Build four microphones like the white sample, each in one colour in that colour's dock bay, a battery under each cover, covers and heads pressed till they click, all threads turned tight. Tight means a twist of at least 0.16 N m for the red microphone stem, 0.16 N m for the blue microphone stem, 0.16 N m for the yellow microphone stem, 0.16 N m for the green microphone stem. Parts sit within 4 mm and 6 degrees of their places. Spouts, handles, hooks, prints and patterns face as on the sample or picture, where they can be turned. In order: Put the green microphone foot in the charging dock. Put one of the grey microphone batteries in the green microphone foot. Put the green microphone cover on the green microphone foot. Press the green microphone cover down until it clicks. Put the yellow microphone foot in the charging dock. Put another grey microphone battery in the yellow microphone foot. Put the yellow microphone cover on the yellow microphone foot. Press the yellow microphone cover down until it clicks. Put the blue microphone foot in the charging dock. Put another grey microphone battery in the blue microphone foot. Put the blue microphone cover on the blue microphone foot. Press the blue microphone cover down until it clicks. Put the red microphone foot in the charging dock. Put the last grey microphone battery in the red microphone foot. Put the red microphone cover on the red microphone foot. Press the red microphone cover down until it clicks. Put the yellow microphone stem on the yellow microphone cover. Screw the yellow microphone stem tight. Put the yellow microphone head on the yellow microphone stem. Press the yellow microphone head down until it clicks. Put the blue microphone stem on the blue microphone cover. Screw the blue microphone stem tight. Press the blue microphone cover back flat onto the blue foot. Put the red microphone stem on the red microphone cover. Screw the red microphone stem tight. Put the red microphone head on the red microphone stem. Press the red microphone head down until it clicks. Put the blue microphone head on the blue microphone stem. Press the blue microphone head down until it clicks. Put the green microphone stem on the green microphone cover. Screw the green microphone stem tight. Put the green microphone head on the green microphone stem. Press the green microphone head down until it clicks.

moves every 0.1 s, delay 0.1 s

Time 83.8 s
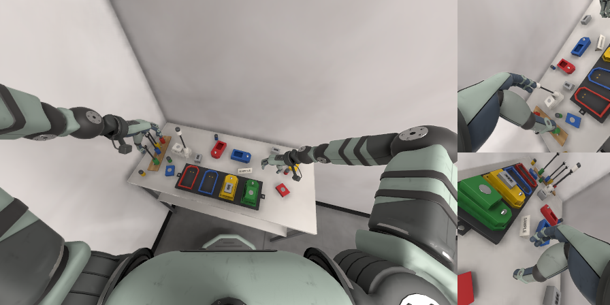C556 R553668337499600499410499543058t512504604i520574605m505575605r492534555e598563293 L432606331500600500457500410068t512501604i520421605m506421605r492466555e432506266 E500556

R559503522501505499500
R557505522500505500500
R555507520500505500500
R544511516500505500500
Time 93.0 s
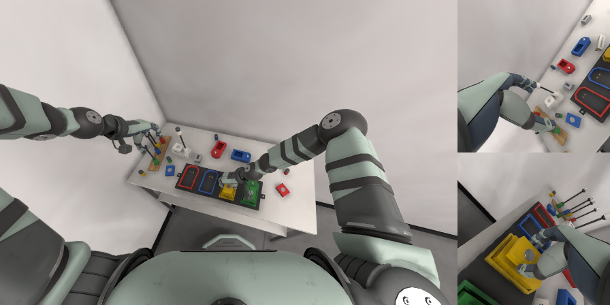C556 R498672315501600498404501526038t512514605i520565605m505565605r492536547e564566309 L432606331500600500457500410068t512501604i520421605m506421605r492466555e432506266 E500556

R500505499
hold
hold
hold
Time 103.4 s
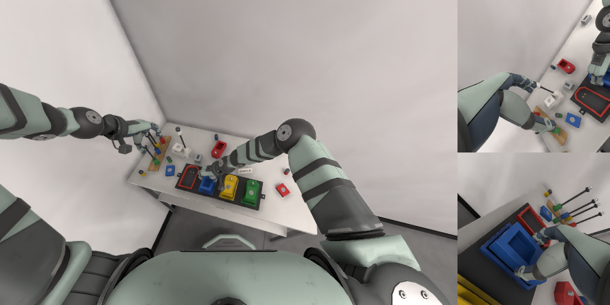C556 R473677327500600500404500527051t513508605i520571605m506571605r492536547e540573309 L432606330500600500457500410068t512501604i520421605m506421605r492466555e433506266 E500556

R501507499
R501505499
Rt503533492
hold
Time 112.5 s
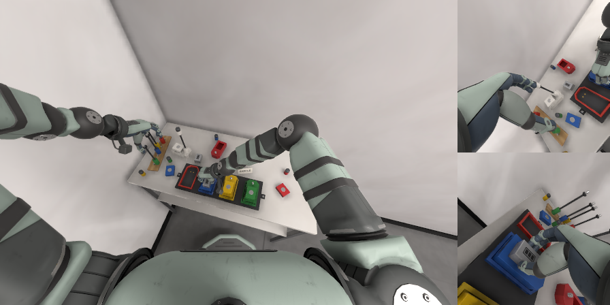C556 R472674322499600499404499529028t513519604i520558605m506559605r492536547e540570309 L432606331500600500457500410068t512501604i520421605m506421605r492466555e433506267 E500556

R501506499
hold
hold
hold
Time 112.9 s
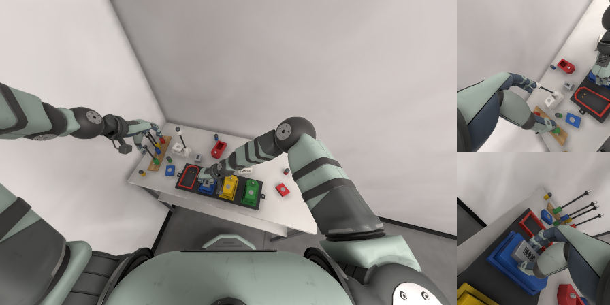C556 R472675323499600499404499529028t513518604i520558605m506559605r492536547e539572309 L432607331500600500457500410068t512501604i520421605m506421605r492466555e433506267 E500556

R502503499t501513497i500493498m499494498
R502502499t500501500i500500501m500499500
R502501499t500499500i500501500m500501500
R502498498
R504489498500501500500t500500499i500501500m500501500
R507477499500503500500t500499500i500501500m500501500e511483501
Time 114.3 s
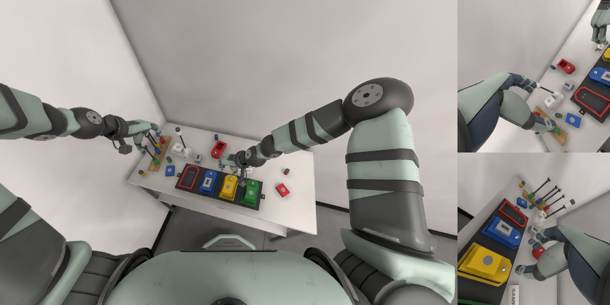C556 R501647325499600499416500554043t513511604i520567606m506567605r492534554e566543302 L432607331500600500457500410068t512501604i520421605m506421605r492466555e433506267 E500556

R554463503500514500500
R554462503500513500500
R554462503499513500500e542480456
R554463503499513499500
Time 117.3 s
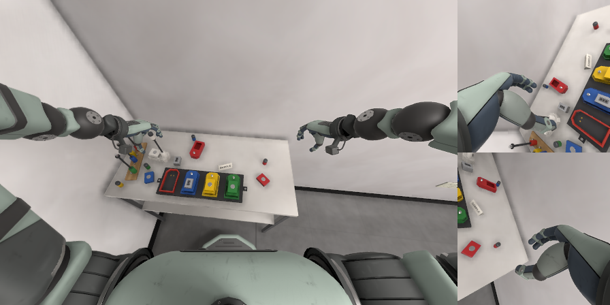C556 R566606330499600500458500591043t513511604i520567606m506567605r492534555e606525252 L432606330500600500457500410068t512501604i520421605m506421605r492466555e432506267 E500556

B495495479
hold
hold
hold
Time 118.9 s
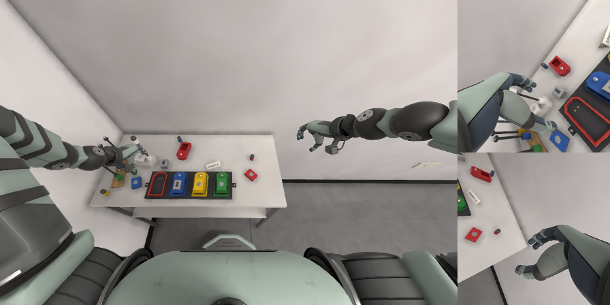C556 R566606330500600500458500591043t513511604i520567606m506567605r492534555e606525252 L407637329500600499493499400072t512503604i520419605m506419605r492466555e413525283 E500556

L463545496500484500500
L464545496500484500500
L466545496501485501500
L468545496501485501500
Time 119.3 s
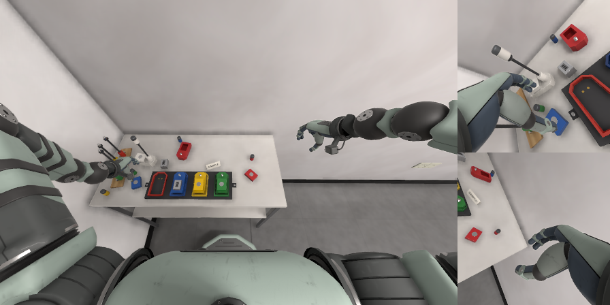C556 R566606330500600500458500591043t513511604i520567606m506567605r492534555e606525252 L392656327500600499516499401072t512503604i520419605m506419605r492466555e403542289 E500556

L476539496500487500500
L485530497500490500500
L494516499
hold
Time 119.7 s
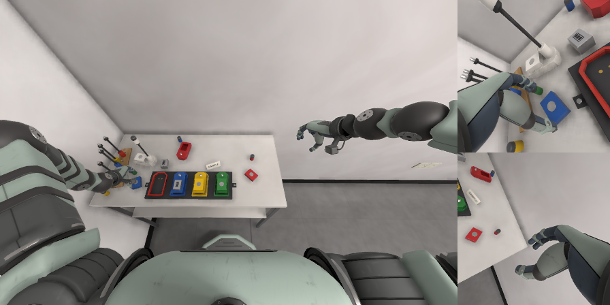C556 R566606330500600500458500591043t513511604i520567606m506567605r492534555e607525252 L382673326500600499533499406072t512503604i520419605m506419605r492466555e398558291 E500556

hold
hold
L500499499
hold
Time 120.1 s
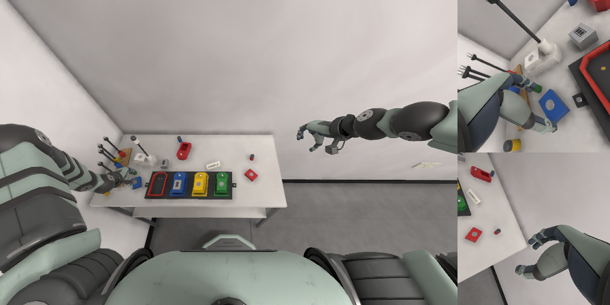C556 R566606330500600500458500591043t513511604i520567606m506567605r492534555e606525252 L381674327500600499534499406072t512503604i520419605m506419605r492466555e398559291 E500556

hold
L500499500
hold
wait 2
L499509500
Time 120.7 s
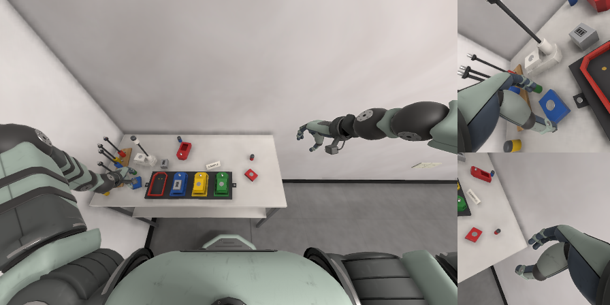C556 R566606330500600500458500591043t513511604i520567606m506567605r492534555e606525252 L381674327500600499534499406072t512503604i520419605m506419605r492466555e398559291 E500556

L498519500500499500500
L499525499
L499522499
L500514499
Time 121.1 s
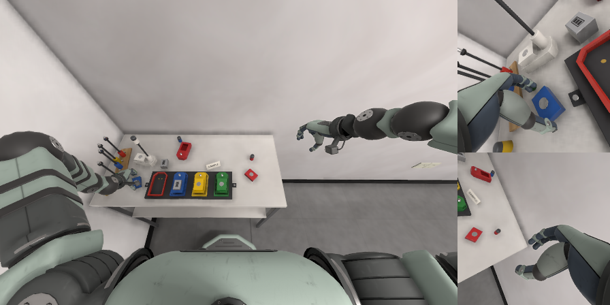C556 R566606330500600500458500591043t513511604i520567606m506567605r492534555e606525252 L381682327500600499535499406072t512503604i520419605m506419605r492466555e398565292 E500556

hold
hold
hold
hold
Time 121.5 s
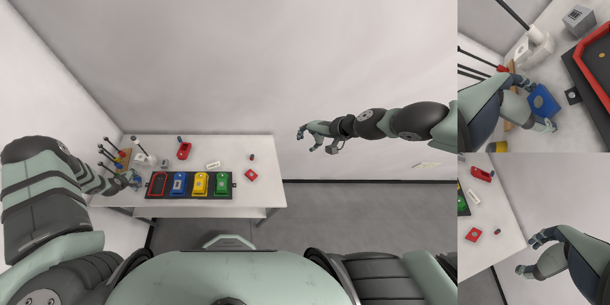C556 R566606330500600500458500591043t513511604i520567606m506567605r492534555e606525252 L380684327500600499535499406072t512503604i520419605m506419605r492466555e398569293 E500556

hold
Lt500495500i500504500m500503500
Lt500494500i500505500m500505500
Lt500494500i500505500
Lt500494500i500505500m500505500
Lt500494500i500505500m500505500
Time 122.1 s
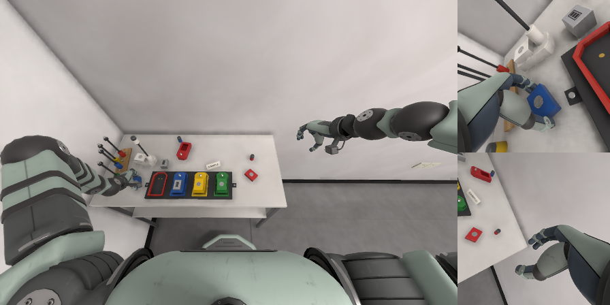C556 R566606330500600500458500591043t513511604i520567606m506567605r492534555e606525252 L380684327500600499535499406061t512497604i520424605m506423605r492466555e398569293 E500556

Lt500494500i500505500m500505500
Lt500499500i500501500m500505500
Lt500495500i500502500m500502499
Lt501484499i499507500m500506499r500500498
Lt502474496i499512499m500510498
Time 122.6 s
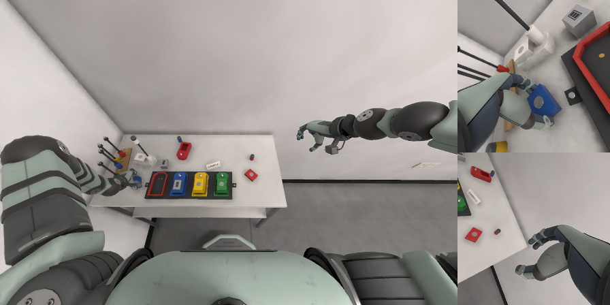C556 R566606330500600500458500591043t513511604i520567606m506567605r492534555e606525252 L380684327500600499535499406055t512495604i520427605m506427605r492466555e398569293 E500556

L501494499t502472496i499513499m499512498r500500497
L503484499500501500500t502472495i499515499m499514498
L515476498500504500500r500500498
L534473495500508500500r500500498
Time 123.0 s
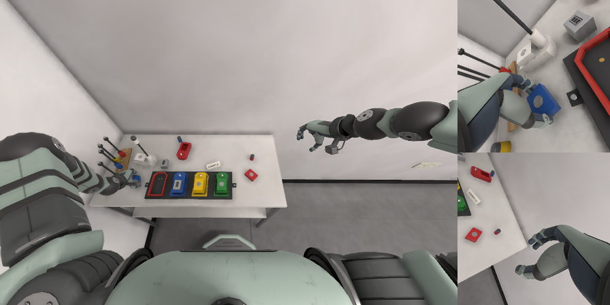C556 R566606330500600500458500591043t513511604i520567606m506567605r492534555e607525252 L381681327500600499534499406052t513492604i520427605m505427605r492466552e398566293 E500556

L550474493500510500500i499515499r500500498
L558478493500511500500
L562483493500511500500t501473495r500500498
L563486493500511500500
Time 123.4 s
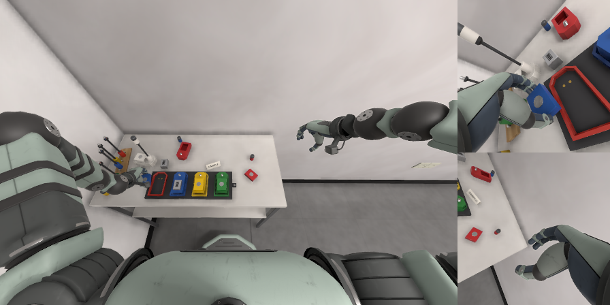C556 R566606330500600500458500591043t513511604i520567606m506567605r492534555e606525252 L402671325500600499520499402052t513492605i520428605m505428605r492466550e404555295 E500556

L563488492500511499500
L562490492500511499500r500499498
L556496492500510500500
L544504494500509500500
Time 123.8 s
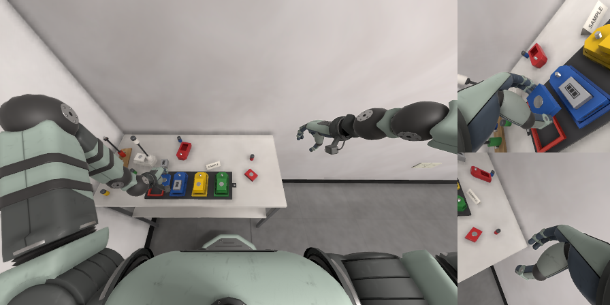C556 R566606330500600500458500591043t513511604i520567606m506567605r492534555e606525252 L427666321500600499505499400052t512492604i520428605m505428605r492465548e415550300 E500556

L528507496500506499500
L512504498r500499499
hold
hold
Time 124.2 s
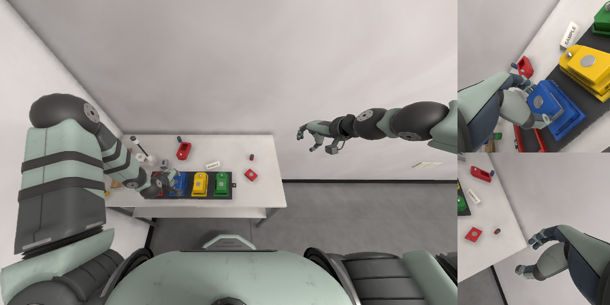C556 R566606330499600500458500591043t513511604i520567606m506567605r492534555e606525252 L437668320500600499498499400052t512492604i520428605m505428605r492465547e422552303 E500556

hold
hold
L499503499500500501500
L499505497499501501500
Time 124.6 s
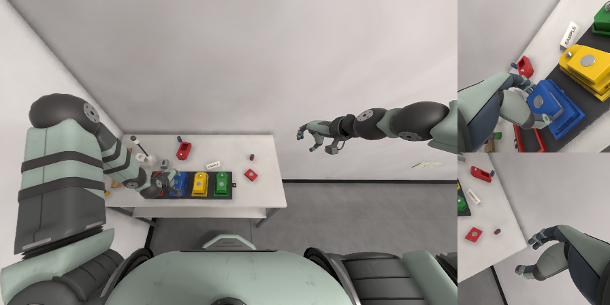C556 R566606330500600500458500591043t513511604i520567606m506567605r492534555e606525252 L437668320500600499498499400052t512492604i520428605m505428605r492464546e422552303 E500556

L499507497
L499507498
L499508499
L499507499
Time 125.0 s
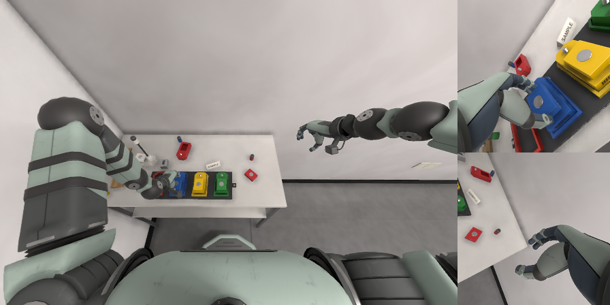C556 R566606330500600500458500591043t513511604i520567606m506567605r492534555e606525252 L437671320499600498497498400052t512492604i520428605m505428605r492464546e422554304 E500556

L499507499
L500505499
hold
L499503499
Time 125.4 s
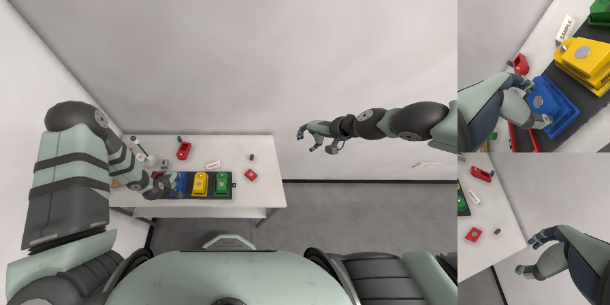C556 R566606330500600500458500591043t513511604i520567606m506567605r492534555e606525252 L437673320499600499497499400052t512492604i520428605m505428605r492464546e422557305 E500556

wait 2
Lt501479497i499511499m500510498
Lt500493500i500504500m500504500
Lt500501500i500499500m500499500
hold
L499502498i500499500m500499500
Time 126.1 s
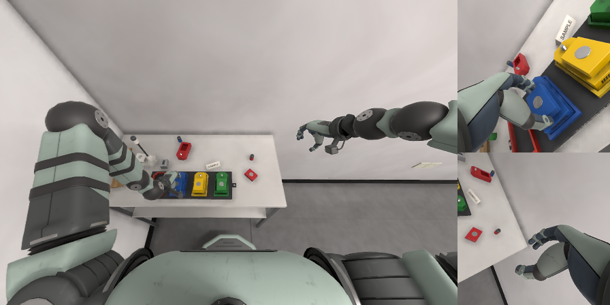C556 R566606330499600500458500591043t513511604i520567606m506567605r492534555e606525253 L437673320499600499497499400055t512495604i520427605m505427605r492464546e422557305 E500556

R499499499 Lt501500500i500499500m500499500
Lt500502500i500497500m500497500
Lt500507500i500493500m500493500r500501503
Lt500506500i500494500m500494500r500502505
Lt501503500i500498500m500497500r500502507
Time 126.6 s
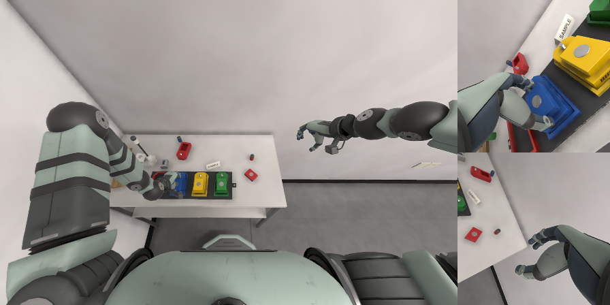C556 R566606330500600500458500591043t513511604i520567606m506567605r492534555e606525252 L437674320499600498497498400061t512497604i520423605m505423605r492464547e422558305 E500556

L499499499i500501500m500501500
L499495499501500500500i500502500m500502500r500500504
L499491498
L500487497
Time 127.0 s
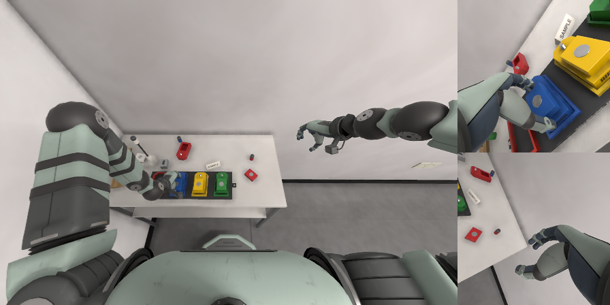C556 R566606330500600500458500591043t513511604i520567606m506567605r492534555e606525252 L437673320499600499497499400066t513500604i520421605m505421605r492466554e422557305 E500556

L500486495r500500501
L499489488
L499494479
L498501476
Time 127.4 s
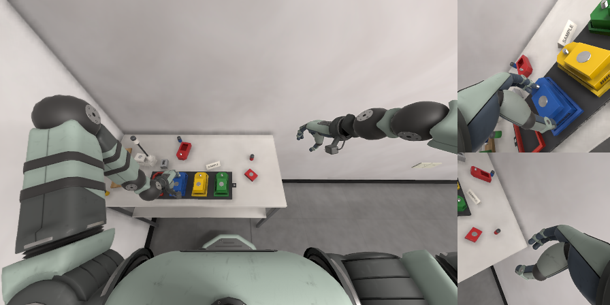C556 R566606330500600500458500591043t513511604i520567606m506567605r492534555e606525252 L437668318499600499497499400066t513500604i520422605m505422605r492466555e421553303 E500556

L498506479
L499509487
L500510495
L500510499e495512500
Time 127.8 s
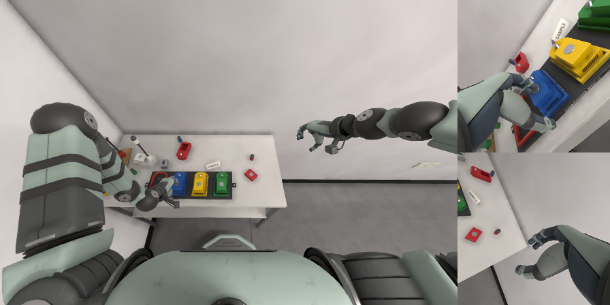C556 R566606330500600500458500591043t513511604i520567606m506567605r492534555e606525253 L436670310499600499497499400066t513500604i520422605m505422605r492466555e418557303 E500556

L500513498e495514500
L499516498e500515502
L498517498m501499502e504515503
L498517498i501499501m502499502
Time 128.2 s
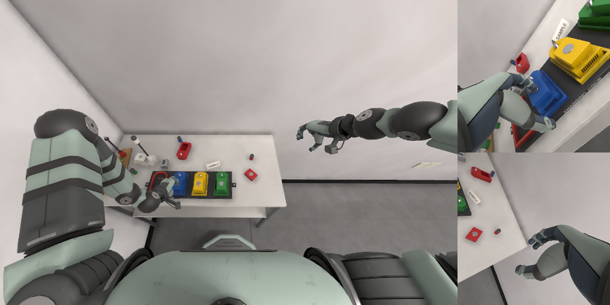C556 R566606331499600500458500591043t513511604i520567606m506567605r492534555e606525255 L436671312499600503498503400065t513500604i519423605m504423604r492466555e415561305 E500556

L498517497495501500500
Li502499501
Lm503497502
L498517497i502498500
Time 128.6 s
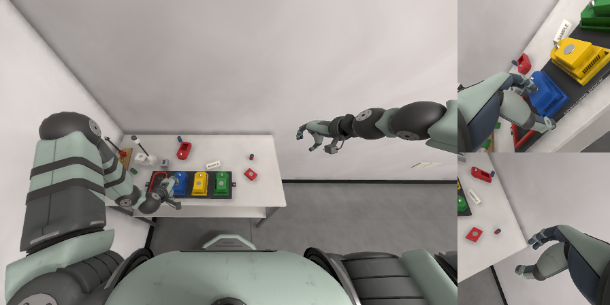C556 R566606331499600500458499591043t513511604i520567606m506567605r492534555e605525255 L436671313499600506499506400064t513500604i519423605m504423604r492466555e415563305 E500556

Li502497500
L498516497t500498500i501501500m501501502
L499513497t500494500i500505500m500506501
L499509497t500491500i500509500m500509501
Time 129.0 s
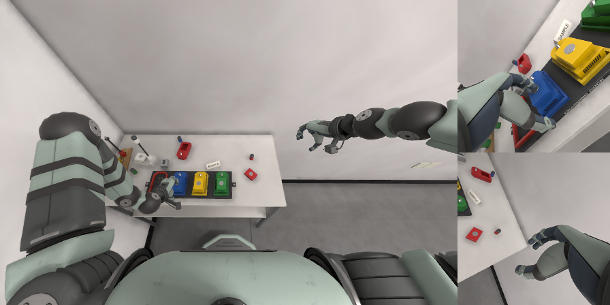C556 R566606331499600500458500591043t513511604i520567606m506567605r492534555e606525255 L436671313499600506499506400063t513499604i520424605m505424604r492466555e415563305 E500556

L499505496t500489500i500511500m500512501
L499500495t500489500i500513501m501512501
L499497493t500489500i500513501m501512501
L499494494t500490500i500512500m500512500
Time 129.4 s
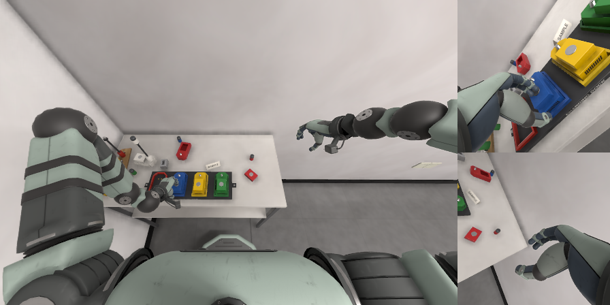C556 R566606331500600500458500591043t513511604i520567606m506567605r492534555e606525252 L437670311500600502498502400042t513487605i520433606m505433605r492466555e416559302 E500556

L499495500t500499500i500502500m500501500
L499497508t501487497i500507498m500507498r500500499
L500500515499499500500t500501500i500502500m500501500r500500501
L500501519t500498500i500504500m500504500r500500501
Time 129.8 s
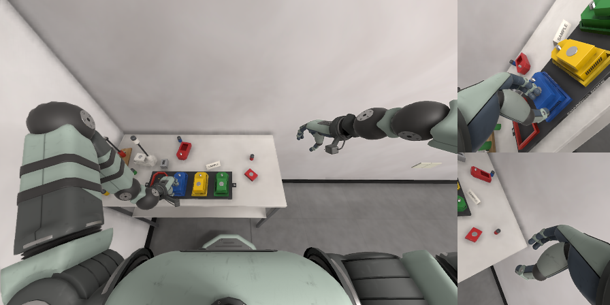C556 R566606330500600500458500591043t513511604i520567606m506567605r492534555e606525253 L437669313500600500497500400024t513478604i520442605m505442605r492466555e417556303 E500556

L501501519500499500500t500494499i500503500m500503500r499500500
L500500514t503472490i498514496m499513495r500500498
L500499507t500500501i500501500m500501500r500500499
L499500502500499500500t500494498i500504499m500504499
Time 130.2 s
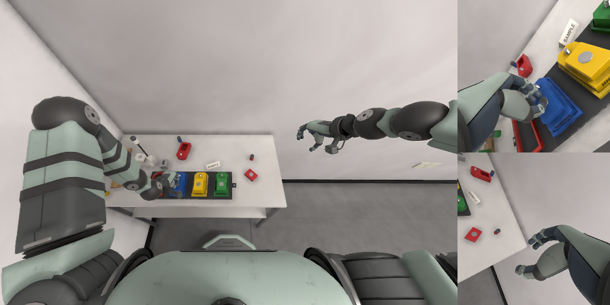C556 R566606330500600500458500591043t513511604i520567606m506567605r492534555e606525252 L437669319499600499499499400002t514464601i519450604m505449603r491466555e421553303 E500556

Lt498515504i501493502m501494503r500500501
Lt499509502
hold
L501502498
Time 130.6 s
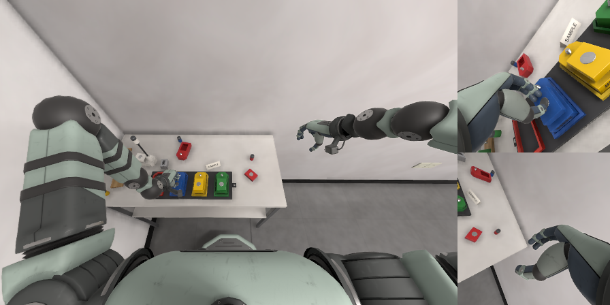C556 R566606330500600500458500591043t513511604i520567606m506567605r492534555e606525252 L437669320499600499499499400017t513475604i520445605m506445605r492466555e422553304 E500556

L501504497501501499500
L500506498
L499507499500500500500
L499509499
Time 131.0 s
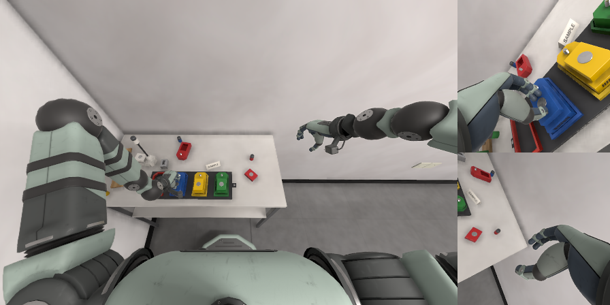C556 R566606330500600500458500591043t513511604i520567606m506567605r492534555e606525253 L437671320500600500499500400020t512477604i520445605m506445605r492466555e421555304 E500556

L499512499
L499516499
L498520498
L498523498t501499501
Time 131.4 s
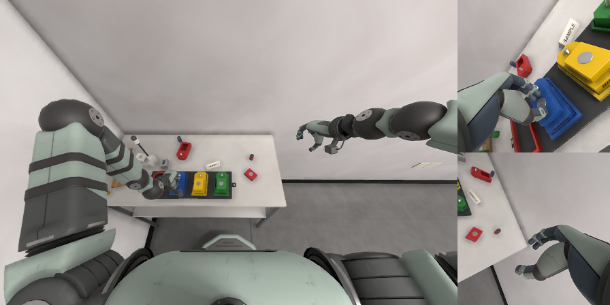C556 R566606331499600500458500591043t513511604i520567606m506567605r492534555e605525255 L437671322500600500499500400021t512478604i519445605m506445605r492466555e421556306 E500556

L498526498t501498500
L498502503500500500500t502489498i500504499m499505498r500500499
Lt503480495i500508498m499509497r500500497
Lt503478493i499511497m499510496
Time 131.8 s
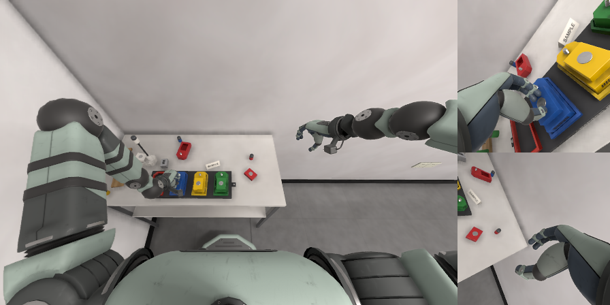C556 R566606331499600500458500591043t513511604i520567606m506567605r492534555e605525254 L437670322500600500499500400014t513473603i519446605m505447604r492466555e421555305 E500556

Li499508497
Li499504499r500500498
R500499496 L499499495500500500500t499516506i501493503m501492504r500500499
L499497494t499518506i501492503m501490504r500500503
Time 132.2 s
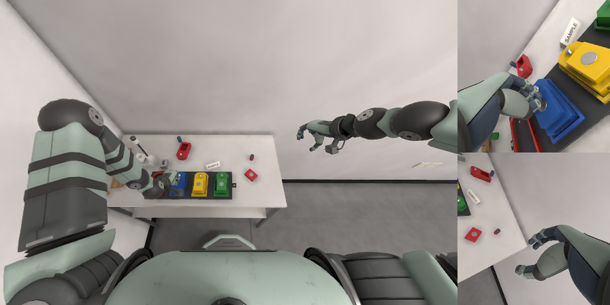C556 R566606330500600500458500591043t513511604i520567606m506567605r492534555e606525252 L437671321500600501499501400000t514459599i519452603m504454601r492466552e421555304 E500556

L499493492499501500500t499517505i501492502
L499493493t499512502
L499495496t500504500i500499500
Lt500501500
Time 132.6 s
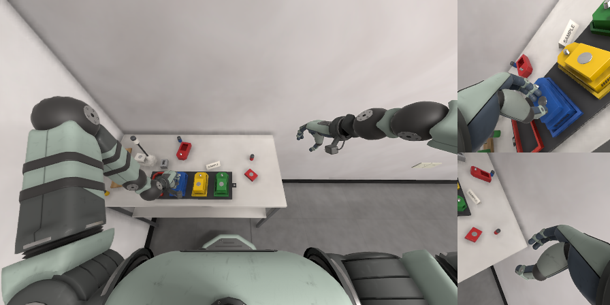C556 R566606330500600500458500591043t513511604i520567606m506567605r492534555e606525252 L437669319500600500498500400021t513477605i520444606m505445605r492466555e421553303 E500556

hold
hold
L500501501
L500503504
L500506504
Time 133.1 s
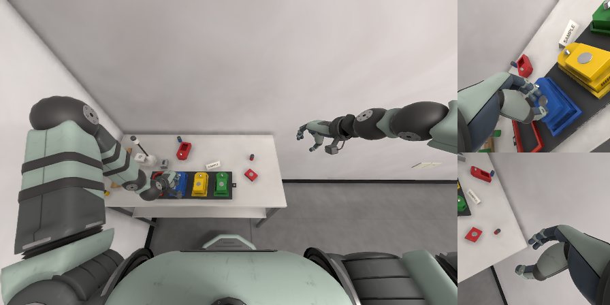C556 R566606330500600500458500591043t513511604i520567606m506567605r492534555e606525252 L437669319500600500499500400020t513477605i520444606m505444605r492466555e421553303 E500556

L499507501
L499507499
L499510499500499501500
L499513499
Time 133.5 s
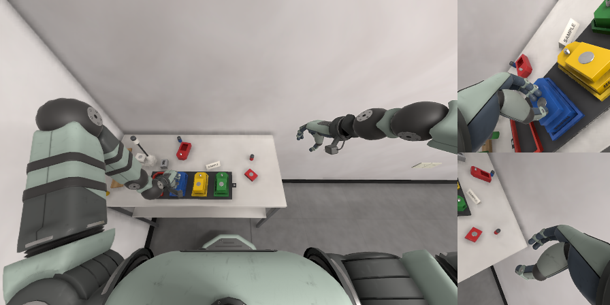C556 R566606330499600500458500591043t513511604i520567606m506567605r492534555e606525253 L437671320500600500499500400021t513477605i520445605m505444605r492466555e421555304 E500556

L499517499t500499500
L498521498499501500500
L498524498i501499500
L498502502500500500500
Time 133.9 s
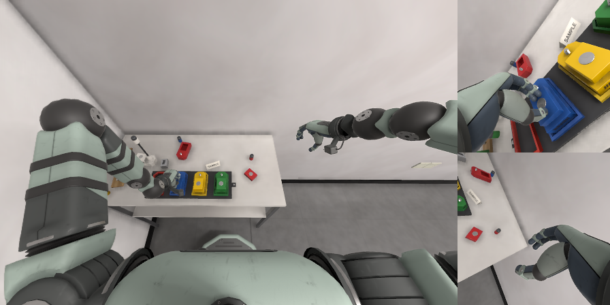C556 R566607331499600500458499591043t513511604i520567606m506567605r492534555e605525255 L437671322500600500500500400021t512478604i519445605m505445605r492466555e421556307 E500556

R497501504 Lt502497501
hold
L499502498t501498500
hold
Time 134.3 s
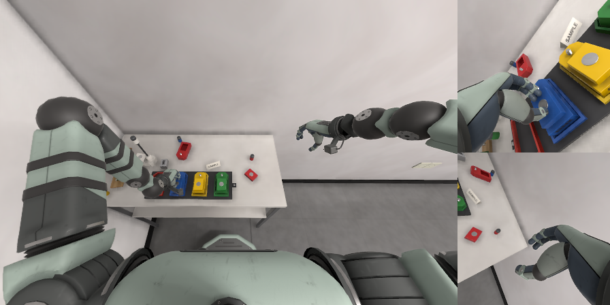C556 R566607331500600500458500591043t513511604i520567606m506567605r492534555e606525253 L437670321500600499500499400021t512478605i520444605m505445605r492466555e422554304 E500556

hold
L499501499
L499500499
L499499499
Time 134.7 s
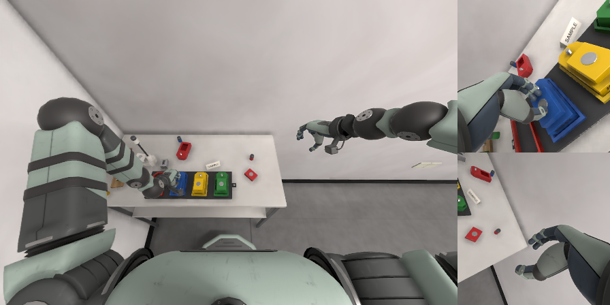C556 R566606331499600500458500591043t513511604i520567606m506567605r492534555e606525253 L437671321500600500499500400020t512477604i520444605m505444605r492466555e422555305 E500556

L499497498
L499494497500501499500
L499494496
L499496497t500501500
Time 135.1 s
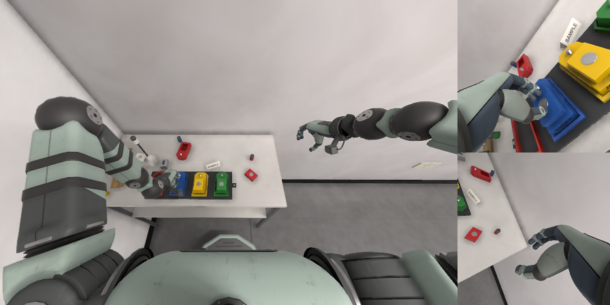C556 R566606330500600500458500591043t513511604i520567606m506567605r492534555e606525252 L437670320500600500499500400020t513476604i520444605m505444605r492466555e422554304 E500556

hold
hold
L500498500500499500500t500501500i500499500m500499500
L501490502500494500500t500504500i500496500m500496500
